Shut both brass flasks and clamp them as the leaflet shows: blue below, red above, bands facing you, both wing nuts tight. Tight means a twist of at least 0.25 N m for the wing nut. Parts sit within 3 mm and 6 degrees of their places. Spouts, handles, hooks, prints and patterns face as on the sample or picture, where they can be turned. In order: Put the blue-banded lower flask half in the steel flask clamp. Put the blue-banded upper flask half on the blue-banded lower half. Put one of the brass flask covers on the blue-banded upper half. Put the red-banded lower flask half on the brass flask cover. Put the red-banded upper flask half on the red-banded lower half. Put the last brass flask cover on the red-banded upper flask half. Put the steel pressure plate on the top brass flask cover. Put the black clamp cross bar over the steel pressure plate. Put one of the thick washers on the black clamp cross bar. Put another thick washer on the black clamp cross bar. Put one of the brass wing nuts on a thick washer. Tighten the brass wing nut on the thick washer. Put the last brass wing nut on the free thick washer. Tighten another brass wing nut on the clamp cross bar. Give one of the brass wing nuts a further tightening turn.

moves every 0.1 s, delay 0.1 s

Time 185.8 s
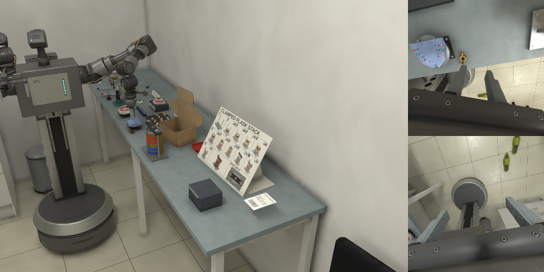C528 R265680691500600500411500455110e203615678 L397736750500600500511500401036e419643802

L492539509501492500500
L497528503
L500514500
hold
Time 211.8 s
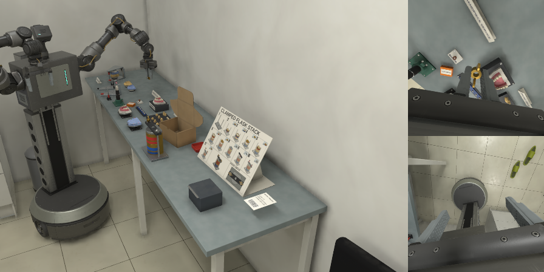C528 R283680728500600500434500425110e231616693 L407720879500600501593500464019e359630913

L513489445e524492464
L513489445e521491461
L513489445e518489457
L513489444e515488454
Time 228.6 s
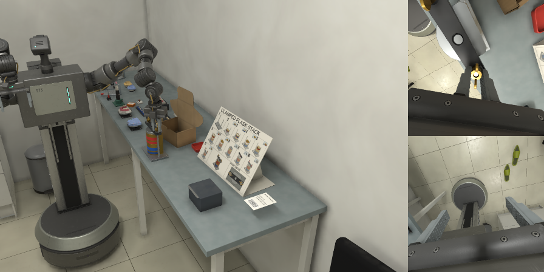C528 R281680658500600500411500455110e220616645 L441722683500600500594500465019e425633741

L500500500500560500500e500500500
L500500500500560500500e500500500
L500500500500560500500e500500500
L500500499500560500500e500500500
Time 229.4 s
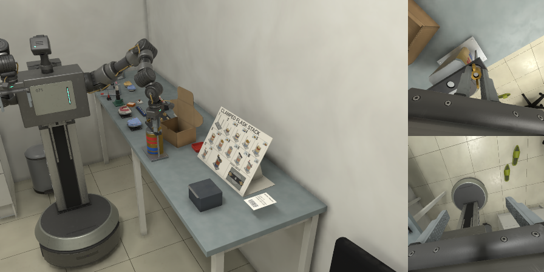C528 R281680658500600500411500455110e220616645 L441722683500600500457500410018e425633741

L500500500500486500500e500500499
hold
hold
L499500500500497500500
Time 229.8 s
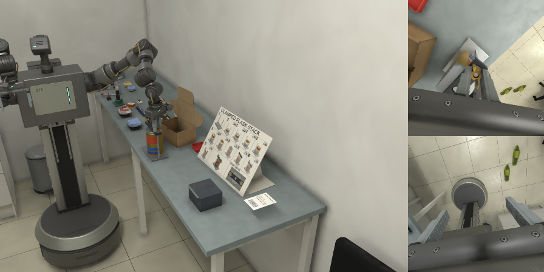C528 R281680658500600500411500455110e220615645 L441722683500600500448500415018e425633741

hold
L499500500500499500538
hold
hold
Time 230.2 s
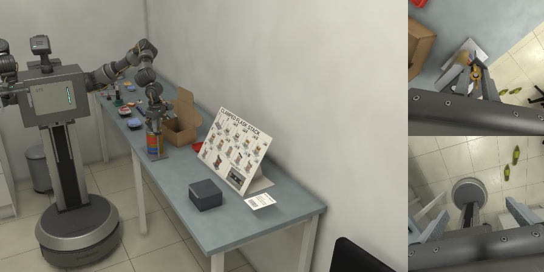C528 R281680658500600500411500455110e220615645 L441722683500600500449500414029e425633741

hold
hold
hold
L500496500
L500484500
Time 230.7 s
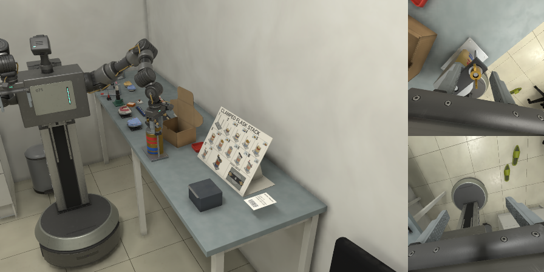C528 R281680658500600500411500455110e220615645 L441722683500600500450500414056e425633741

L499473502500496500500
L496470507500487500500
L493475512500476500500
L492486516500468500500
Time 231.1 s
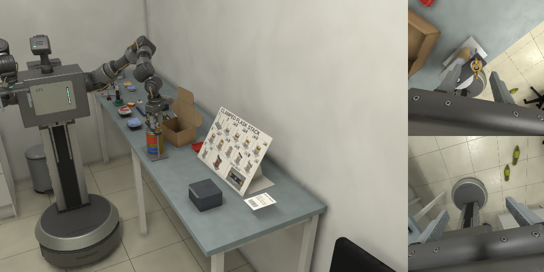C528 R281680658500600500411500455110e220615645 L441714684500600500456500410056e423629743

L492495518500464500500
L491500518501462500500
L490500518500461501500
L490500518500462501500e503500519
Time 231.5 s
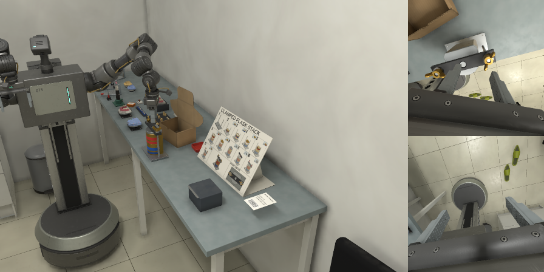C528 R281680658500600500411500455110e220615645 L437710690500600500503500400056e425628751

L490499518500461500500e501497519
L491499519501461500500e498494517
L491499518500461500500e500498518
L491500518500462500500e501499519
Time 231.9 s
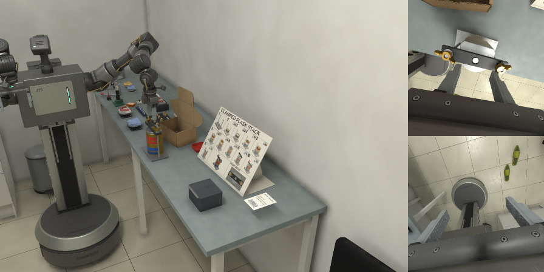C528 R281679658500600500411500455110e220615645 L434710698500600500554500416056e426628758

L490500518500461500500e499497519
L490499519500462501500e499497518
L490499519500461501500e499499518
L491500518500462500500e497497517
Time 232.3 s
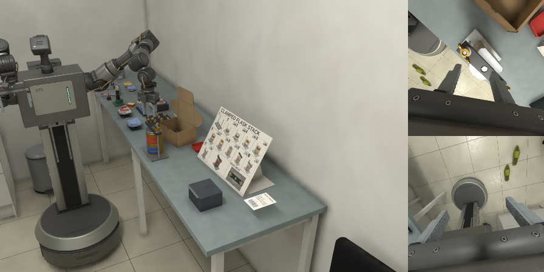C528 R281680658500600500411500455110e220616645 L430710705500600500590500456056e426627766

L492505516501465500500e499500514
L494517511500476500500e505507508
L496527506500487501500e510514502
L499529503500495501500
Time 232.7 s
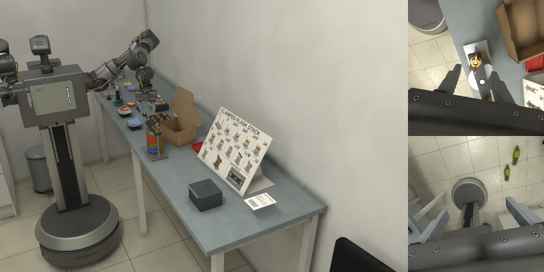C528 R281680658500600500411500455110e220616645 L427712711500600500600500501056e426627772

L500523501
L500512500
hold
hold
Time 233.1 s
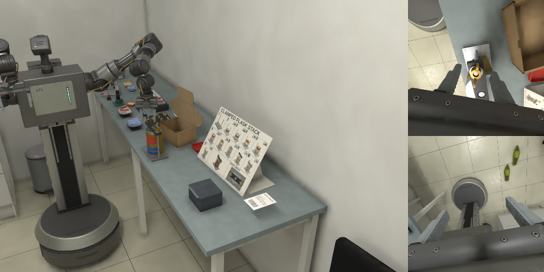C528 R282680658500600500411500455110e220616645 L427722712500600500600500505056e429632771

hold
L500500500500500500460
L500500500500500500460
L500500500500500500460
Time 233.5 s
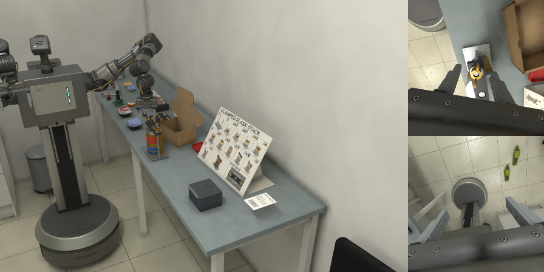C528 R281680658500600500411500455110e220616645 L426722712500600500600500505056e429632771

L500500500500500500460
L500500500500500500465
hold
hold
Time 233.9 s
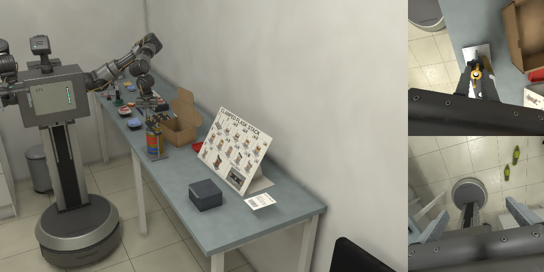C528 R281680658500600500411500455110e220616645 L426722712500600500600500505019e429632771

L499500500500509500500
L499500500500521500500
L499500500500537500500
L499500500500550500500
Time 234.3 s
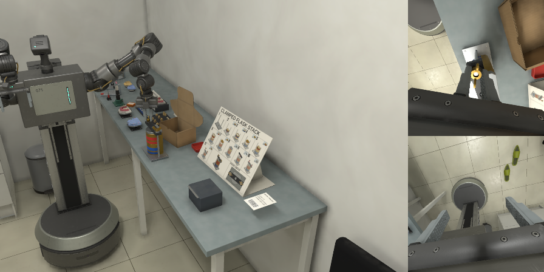C528 R281680658500600500411500455110e220616645 L426722712500600500600500492019e429632771

L499500500500558500500
L499500500500560500500
L500500500500561500500e499499499
L500500500500561500500
